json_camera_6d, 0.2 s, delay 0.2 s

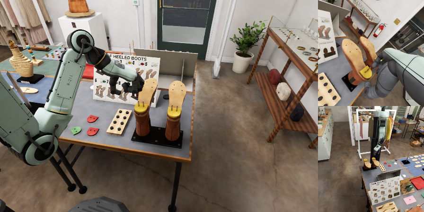R -130 -54 727, 0 75 66, 99 -10 12, 35, tips 21 19 135, 20 93 137, 8 52 89, -13 49 80. Base. Camera 714, 1 -76 -65
{"arm": {"position": [-0.130, -0.054, 0.727], "rotation": [-0.156, -0.651, 0.743, 0.988, -0.104, 0.116], "gripper": 0.035, "thumb": [0.021, 0.019, 0.135], "index": [0.020, 0.093, 0.137], "middle": [0.008, 0.052, 0.089], "ring": [-0.013, 0.049, 0.080]}, "base": [0.000, 0.000, 0.000]}

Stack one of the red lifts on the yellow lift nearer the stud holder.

{"arm": {"position": [-0.215, -0.030, 0.770], "rotation": [-0.134, -0.659, 0.740, 0.991, -0.082, 0.107], "gripper": 0.035, "thumb": [0.021, 0.019, 0.135], "index": [0.020, 0.094, 0.138], "middle": [0.008, 0.052, 0.089], "ring": [-0.013, 0.048, 0.080]}, "base": [0.000, 0.000, 0.000]}
